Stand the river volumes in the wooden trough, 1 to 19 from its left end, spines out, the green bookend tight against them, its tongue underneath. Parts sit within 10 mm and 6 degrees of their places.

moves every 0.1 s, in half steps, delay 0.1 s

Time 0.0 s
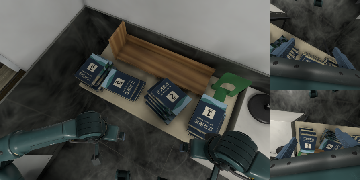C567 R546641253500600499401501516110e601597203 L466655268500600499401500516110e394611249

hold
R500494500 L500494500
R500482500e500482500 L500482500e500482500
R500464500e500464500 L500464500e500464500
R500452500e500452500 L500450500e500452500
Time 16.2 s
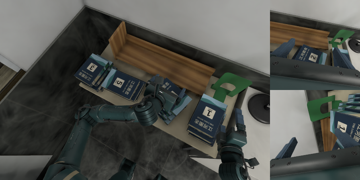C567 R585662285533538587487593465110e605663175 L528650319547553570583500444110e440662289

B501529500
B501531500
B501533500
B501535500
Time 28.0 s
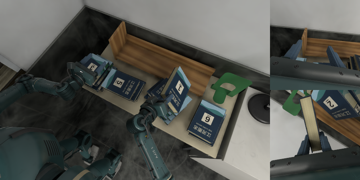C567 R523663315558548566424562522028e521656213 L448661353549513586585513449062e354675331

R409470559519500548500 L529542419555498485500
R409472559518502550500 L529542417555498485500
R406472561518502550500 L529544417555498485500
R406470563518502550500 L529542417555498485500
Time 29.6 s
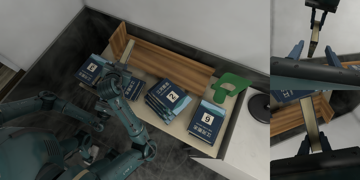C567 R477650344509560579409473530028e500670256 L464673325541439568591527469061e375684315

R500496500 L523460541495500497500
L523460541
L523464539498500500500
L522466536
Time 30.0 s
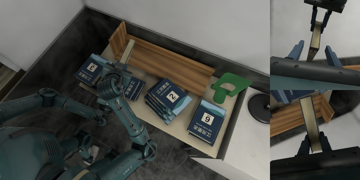C567 R477650344509560579409473530028e500670256 L469665333540440569592525468061e378680318

L517474529
hold
hold
hold
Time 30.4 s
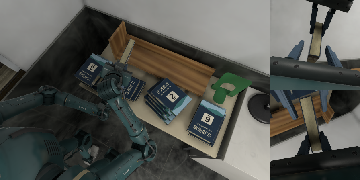C567 R477650344509560579409473530028e500670256 L471662337540440570592525468061e379678320

L500500500500500500460
L500500500500500500460
L500498500500500500460
L499498498500500500460
L498500500500500500461
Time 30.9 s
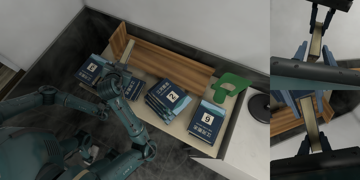C567 R477650344509560579409473530028e500670256 L471662337540440570592525468039e379678320

hold
hold
hold
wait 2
R500498500500500500512
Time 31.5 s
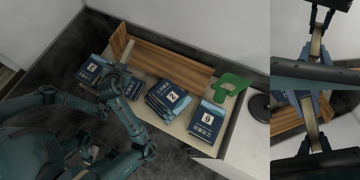C567 R477650344509560579409473530028e500670256 L471662337541440569591525468028e379678320

hold
R498502500500500500500
hold
R497494487500500500522
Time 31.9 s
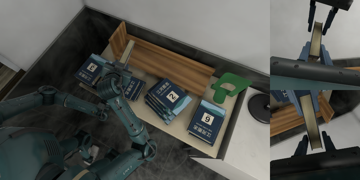C567 R477649344509560579409473531040e500670257 L471662337540442571591525468028e379679320

R496478466
R496464451e518486494 L500494498
R495460447
R501478457499496489500
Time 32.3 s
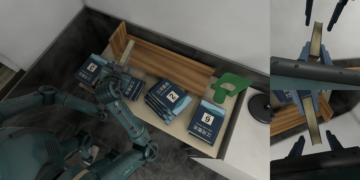C567 R477644337509560579409473530062e502668256 L471662337540442570591525468028e379679320

R513510472495486470500
R524534486493480455500
R528540488492478451500
R527538490494476451500
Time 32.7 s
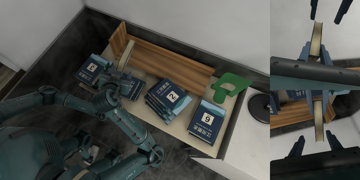C567 R479646332514560579403491523062e507667251 L471662337540442570591525468027e379679320

R527538490494476451500
R528540488492478451500 L500492523491500502500
R528540488492478451500 L502482565471500507500e485484527
R527538490492476449500 L502472598456500510500e481476536
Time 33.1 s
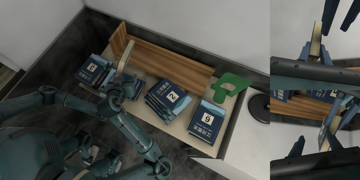C567 R486655330523557579405532504062e514664237 L472661340542447574591524466028e377678322

R527538490494476451500 L502468606450498510500e483474535
R528538488494478451500 L503470604450498512500
R528538488494478451500 L502470599450500512500
R525538490492478451500 L502470599450500510500
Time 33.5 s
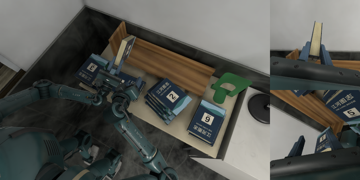C567 R491663328529551581423563488062e518661227 L473656362545483588589519458028e374672329

R525538490492478451500 L502472598450500510500
R525536490492478451500 L500472597452498511500
R527538490492476449500 L498472597451498512500
R525536490494476451500 L499480586454500511500
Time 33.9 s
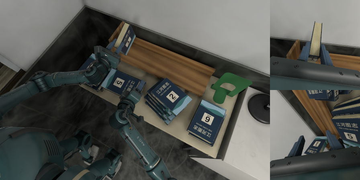C567 R496671326533545583454585473062e520658218 L473651382544522587588509453028e378661335

R525538490494478451500 L499492576459500508500
R519530490495482462500 L496510563467500506500
R509514496497490481500 L492530548478500505500
R502502499500498494500 L488552532487500503500
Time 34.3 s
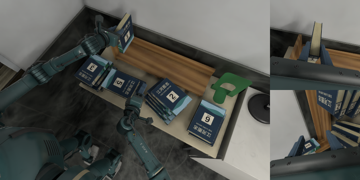C567 R501678324533538586486593465062e521656212 L473652397542549576587501451027e382652338

L485570519
L485582511498500501500
L485586509
L488566507
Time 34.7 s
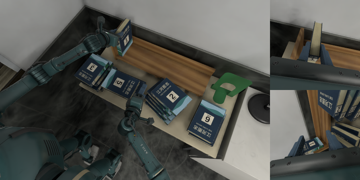C567 R501678324534537586487593465062e521656212 L470665401542553573587500451027e379657337

L494534500
hold
hold
L500494500502500499500
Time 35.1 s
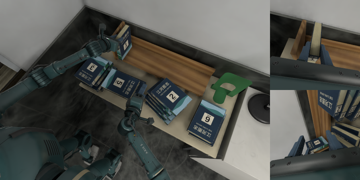C567 R501678324534537586487593465062e521656212 L469674401541554573587500451027e377660336

L495498505504500499500
L484502513
L477508519506498500500
L474506520
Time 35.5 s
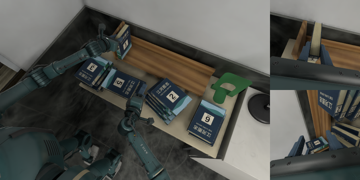C567 R501678324534537586487593465062e521656212 L467674403541553574587501451027e375661337

L475508518506500500500
L474506520
L482510516504500499500
L490510508502500499500
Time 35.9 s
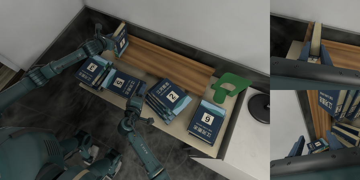C567 R501678324534537586487593465062e521656212 L463676407542551575587501451027e371662337

L495510503502500500500
hold
L495502503502498500500
hold
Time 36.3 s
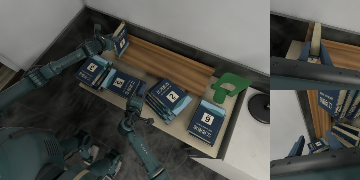C567 R501678324534537586487593465062e521656212 L462678407543550575587500451027e371663337

hold
L495504503500500500512
hold
hold
hold
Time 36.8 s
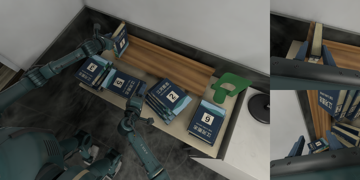C567 R501678324534537586487593465062e521656212 L461678408543550575587500451039e370663337

L495502488
L482498466
L473498450
L471496445
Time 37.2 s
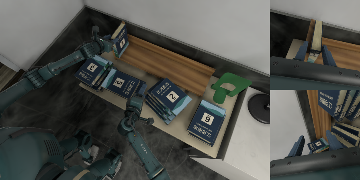C567 R501678324534537586487593465062e521656212 L458677402543550575587500451039e365666336

L488514451
L516542463
L533550484
L529530507
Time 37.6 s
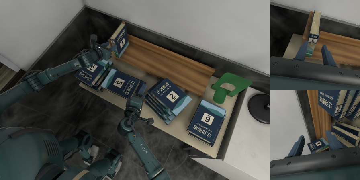C567 R501678324534537586487593465062e521656212 L460684394543550575587500451039e365670334

L518506525
L515498531
L511500523
L507498512
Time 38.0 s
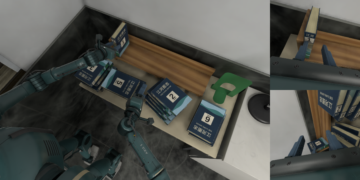C567 R501678324534537586487593465062e521656212 L463685399542550575587500451039e369668334

hold
hold
hold
R541506494498516501500 L483486469e481516493
R582510488497534503500 L469468436
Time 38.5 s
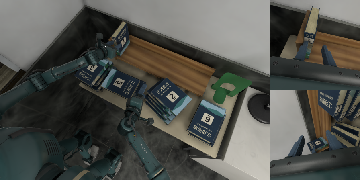C567 R501678324534537586487593465062e521656212 L464684400543550575587500451039e370667334

R601512482497542503500 L461458418
R599514482495542503500 L463462425
R600514480495542503500 L477478451
R591512482497538503500e503498513 L492492482
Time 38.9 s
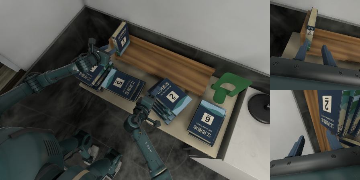C567 R522681321557541572475591468062e521656213 L456676384543550575587500451039e361672333

R561508489498526501500
hold
hold
hold
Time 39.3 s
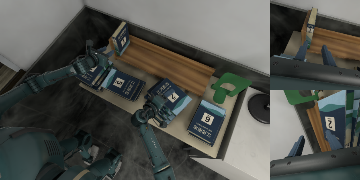C567 R532682319566542562469591471062e521656214 L455676383543550575587500451039e361672333

R509516513
R521532524500498500500
R526540529
R522538526500498500500
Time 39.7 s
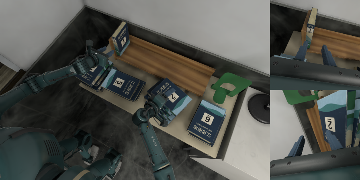C567 R534685321566542562469591471062e521658216 L455676383543550575587500451039e361672333

R512536517
R504532507500498500500
R500520500
R500508500
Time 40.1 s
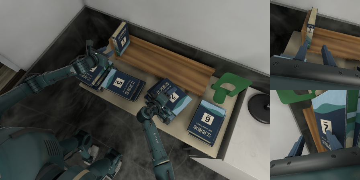C567 R537693325565542563470591471061e519661218 L455676383543550575587500451039e361672333

hold
hold
R482508481
R464510464
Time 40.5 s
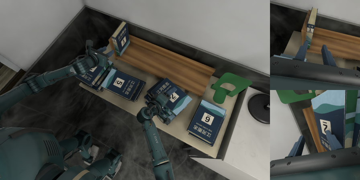C567 R536693324565542563470591471061e519661217 L455676383543550575587500451039e361672333

R454510453
R455506456
R470490472
R484476482
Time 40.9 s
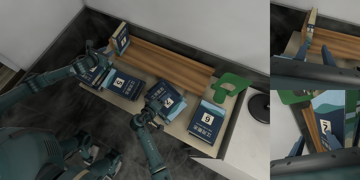C567 R528692316565542563470591471062e519660212 L455676383543550575587500451039e361672333

R483472469
R471484443
R462494429
R466496432e505470456
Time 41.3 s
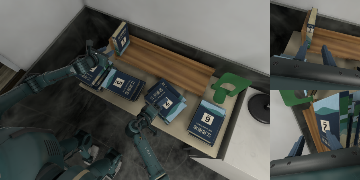C567 R523688306565542563470591470062e520656205 L455676383543550575587500451039e361672333

R478498457
R492498483
hold
hold
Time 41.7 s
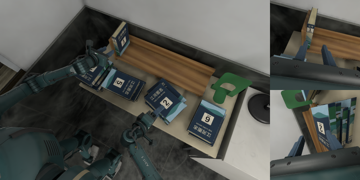C567 R520688301565542563470591470062e521653201 L455676383543550575587500451039e361672333

R499520498509502490500
R497538497517502482500
R493550494520500478500
R493546494522500477500
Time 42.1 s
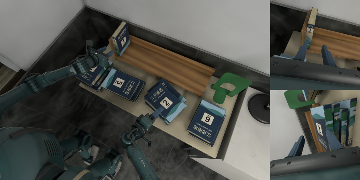C567 R520693300569532565477595478062e519657201 L455676383543550575587500451039e361672333

R491546494522500477500
R495542497520500478500
R510526511512500486500
R528510528
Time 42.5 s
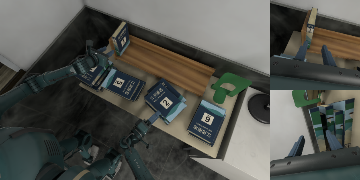C567 R519702300572511569492599492062e513667202 L455676383543550575587500451039e361672333

R540502537
R538502536
R523500522
R508500508
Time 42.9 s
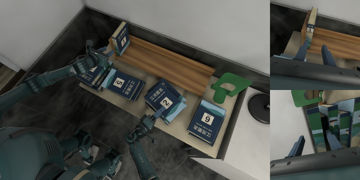C567 R526703307572510568493599493062e514668206 L455676383543550575587500451039e361672333

hold
R500500500500500500460
R500500500500500500460
R500500500500500500460
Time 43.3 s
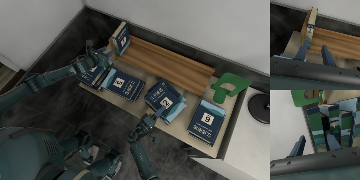C567 R526703307572510569493599493048e514668206 L455676383543550575587500451039e361672333

R500500500500500500460
R500498500500500500460
hold
hold
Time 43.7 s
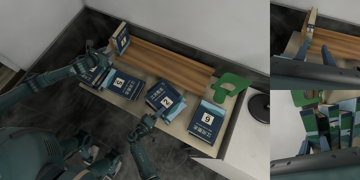C567 R526703307572510569493599493024e514668206 L455676383543550575587500451039e361672333

hold
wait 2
R504476507
R511452515502500500500e515478506
R527430534510498494500
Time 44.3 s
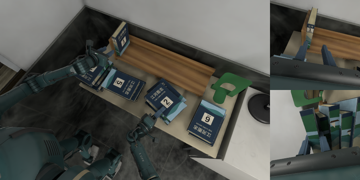C567 R527700308572512568492599492024e515666206 L455676383543550575587500451039e361672333

R533428548517498490500
R512434559521496497500
R478440564522494510500
R446448567523490522500
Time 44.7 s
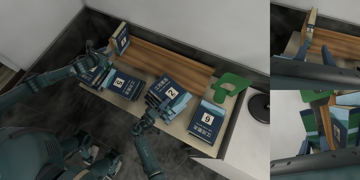C567 R530687318571503571494600502024e516666212 L456676383543550575587500451039e361672333

R433450568524490527500 L499494496499500498522
R425456568524488529500e481526559 L497466472491498485500
R425460570524488529500e478526563 L493434447484498473500
R422466571524488529500e471528565 L490414434479498468500
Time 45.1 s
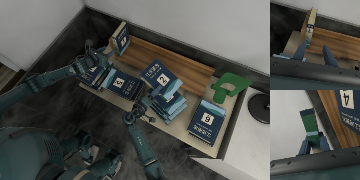C567 R517677332565505576473595517024e512671224 L455672379545550573587492452055e361673332

R422472571525488531500e464530567 L492412434477498467500
R422474573525488531500e458528568 L492412434478498466500
R422478573525488531500e454526567 L494414434478498466500
R419476574525486531500 L495418437477498467500
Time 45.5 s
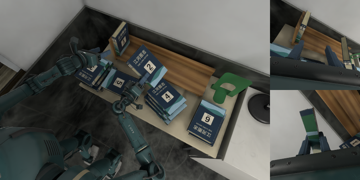C567 R503673345558506581454585527024e506676235 L453656367555550567583468455061e363673332

R419478574525486531500 L501428447481498470500
R420478573525488531500 L518456476485498478500
R425478568524488529500 L532486504491498485500
R452484544516492518500e468502535 L526502513495500495500
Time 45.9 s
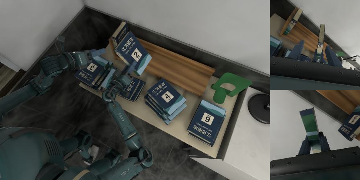C567 R484668362549504587431563536024e491681252 L455642357565546561574444463061e371673330

L511502505499500498500
hold
hold
hold
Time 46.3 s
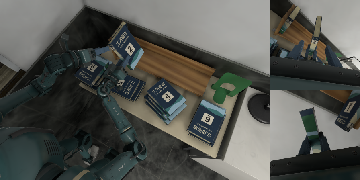C567 R480667366547503588427558537024e490681253 L458642359565545561573442464061e371673330

hold
L519516513500502500500
L539532526500504500500e508506492
L546536532e511506490
